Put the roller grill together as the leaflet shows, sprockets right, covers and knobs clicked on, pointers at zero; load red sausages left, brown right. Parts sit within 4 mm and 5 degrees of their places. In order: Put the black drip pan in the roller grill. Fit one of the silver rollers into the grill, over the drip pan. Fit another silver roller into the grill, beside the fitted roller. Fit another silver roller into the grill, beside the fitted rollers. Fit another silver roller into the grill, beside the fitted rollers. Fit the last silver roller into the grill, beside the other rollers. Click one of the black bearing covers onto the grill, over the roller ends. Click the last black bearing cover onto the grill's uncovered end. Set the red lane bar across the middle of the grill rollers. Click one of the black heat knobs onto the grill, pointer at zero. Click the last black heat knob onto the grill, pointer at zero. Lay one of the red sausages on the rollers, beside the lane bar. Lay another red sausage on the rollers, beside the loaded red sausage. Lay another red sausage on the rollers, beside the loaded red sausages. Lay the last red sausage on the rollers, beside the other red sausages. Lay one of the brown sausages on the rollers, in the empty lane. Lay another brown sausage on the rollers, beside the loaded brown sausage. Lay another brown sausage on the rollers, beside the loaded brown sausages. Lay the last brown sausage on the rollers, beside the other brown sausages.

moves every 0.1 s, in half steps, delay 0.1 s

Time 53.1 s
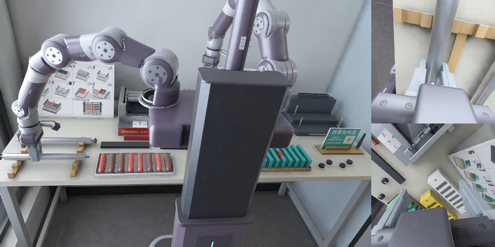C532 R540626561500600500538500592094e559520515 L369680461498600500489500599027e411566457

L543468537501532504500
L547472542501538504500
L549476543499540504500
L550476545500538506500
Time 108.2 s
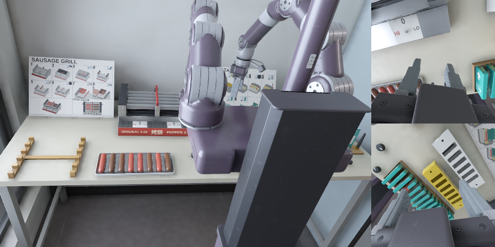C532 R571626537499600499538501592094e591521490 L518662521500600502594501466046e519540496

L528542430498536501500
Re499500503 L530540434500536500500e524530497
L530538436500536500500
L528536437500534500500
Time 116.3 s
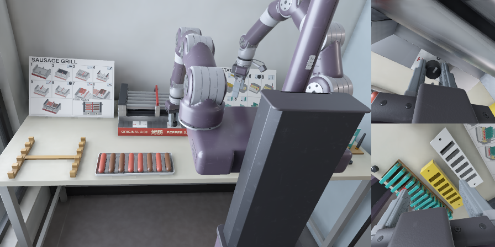C532 R572627537500600499538501592094e591521490 L502680540500600502588499547028e507563501

L499494498500500500509
hold
hold
R513498502 L502486499
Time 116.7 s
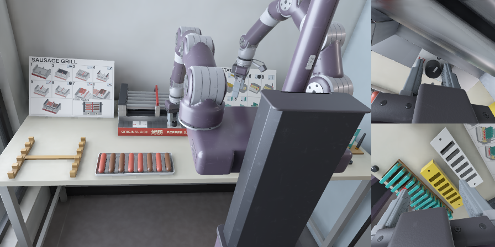C532 R572626537500600499538501592094e591521490 L502679540500600502588499547037e507563501

R534498508 L502462499
R557498515 L501436497
R576498520502500499500 L503414497
R584498522 L503402497
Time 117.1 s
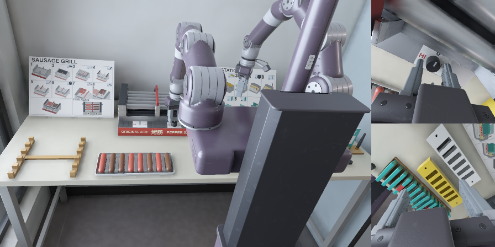C532 R580626539499600499538501592094e596521492 L502670540500600502588499547037e508553499

R582498522 L501396497
R571498520 L511418482498494501509
R555498516 L531460451498482501500
R536498508 L547500424497472499500
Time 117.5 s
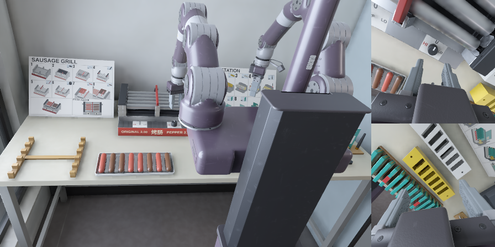C532 R596626544499600500538501592094e604521494 L504652537500600502587499549046e510538494

R515498502 L555522416497468499500
Re501504502 L555534414499466498500e530494503
L555538414499468498500
R499500498 L553536414499468498500
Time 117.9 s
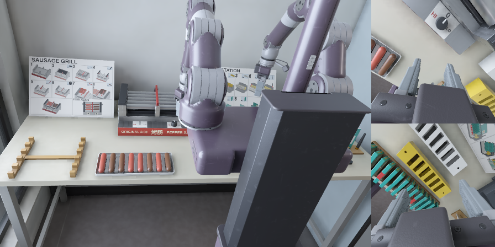C532 R599626544500600500538500592094e605521494 L514657520500600502573499568046e516535493

L555536414497468499500
Re501500502 L553534416498468501500e543522489
Re499498503 L549530424500470500500e540526462
L546528427500472500500
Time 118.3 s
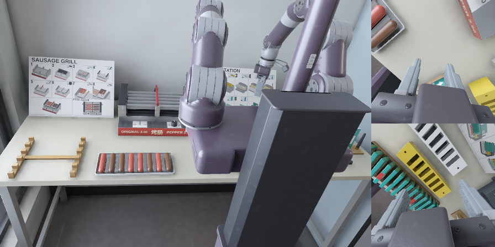C532 R599626544500600500538500592094e605521494 L525665502500600501555499583046e525540490

L547530424500472500500
L552532419499470498500
L554534418499468498500
L549530424499470498500
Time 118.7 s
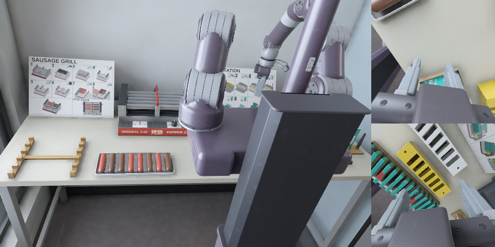C532 R599626544500600500538500592094e605521495 L535672486500600501536499593046e536547479

L539526437499476498500
L528518456499484498500
L516510476499492498500
hold
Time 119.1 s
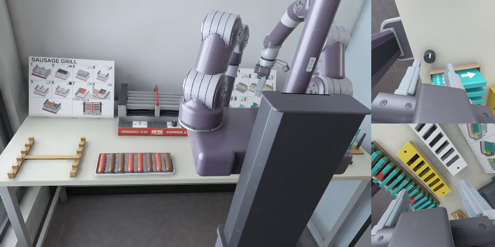C532 R599626544500600500538500592094e605521495 L543677474500600501521499598046e544551475

hold
hold
hold
L499498498
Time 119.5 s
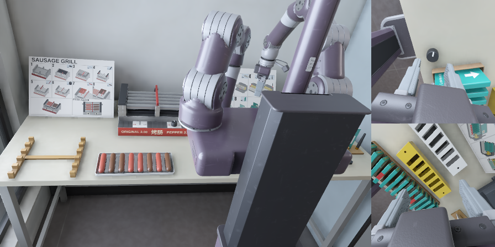C532 R599626544500600500538500592094e605521495 L543678474500600501520499598046e544551475

R497498499
hold
hold
Re500494506 L499504498
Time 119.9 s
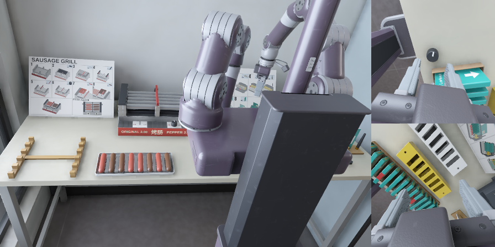C532 R599626545500600500538500592094e605521495 L543677474500600501520499598046e544551475

L499524496
L499546496501498502500
L499554496
R499496498 L499546498
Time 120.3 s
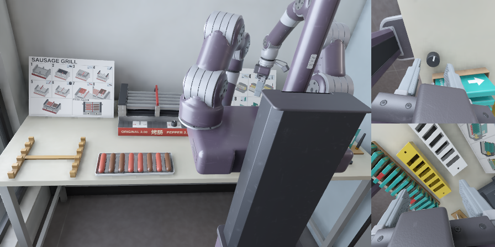C532 R599626545500600500538500592094e605520495 L543686474499600501520500598046e545559477

L499538498
L499530498
L499516498
hold
